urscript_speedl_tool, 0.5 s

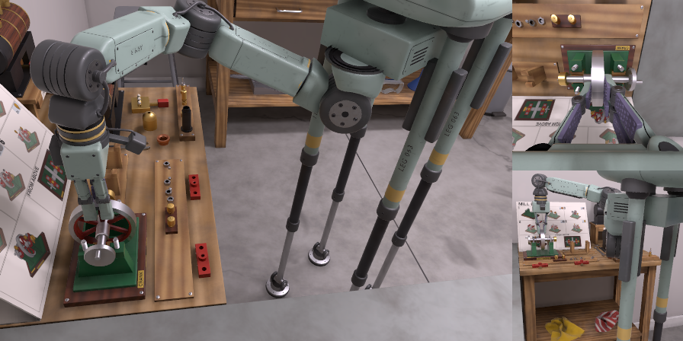R -213 523 493, 0 100 0, 18 0 -98, 17. Base. Camera 666, 6 65 76, 100 -9 0

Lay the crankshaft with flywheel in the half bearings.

speedl(in_tool([-0.002, 0.002, 0.027, 0.00, 0.00, 0.00]), a=5)
rq_move(254)
set_base([0.000, 0.000, 0.000])
